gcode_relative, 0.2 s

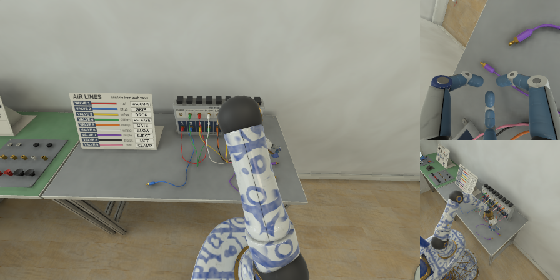R 520 -140 909, 2 -54 -84, -3 84 -54, 26, tips 0 -21 132, 18 10 133, -18 10 133. Base. Head 0 48. Camera 20 151 1594, 67 0 -74, 0 -100 0

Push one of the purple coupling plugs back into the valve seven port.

G91 G1 X0.0 Y0.0 Z0.0 A0.0 B0.0 C0.0 S26.4
